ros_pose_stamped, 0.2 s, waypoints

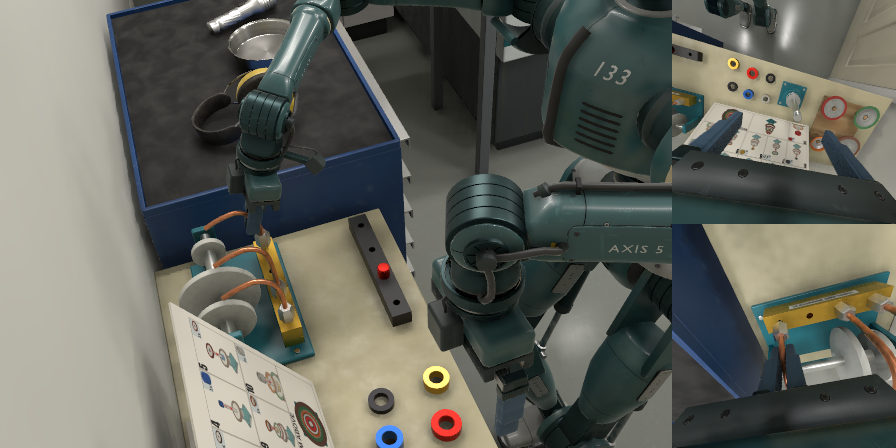R 572 -172 116, 26 -2 -97, 5 100 0, 7. L 442 344 339, 0 0 -100, 0 100 0, 110. Base. Camera 653 725 997, -16 -68 -71, -94 33 -10
right_pose: {position: {x: 0.5724, y: -0.1719, z: 0.1164}, orientation: {x: 0.026, y: 0.991, z: -0.004, w: 0.132}}
right_gripper: {position: 0.0074}
left_pose: {position: {x: 0.4415, y: 0.3445, z: 0.3389}, orientation: {x: 0.000, y: 1.000, z: 0.000, w: 0.000}}
left_gripper: {position: 0.1100}
base: {forward: 0.0000, left: 0.0000, turn_left: 0.000}

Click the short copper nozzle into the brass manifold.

right_pose: {position: {x: 0.5724, y: -0.1719, z: 0.1064}, orientation: {x: 0.026, y: 0.991, z: -0.004, w: 0.132}}
right_gripper: {position: 0.0003}
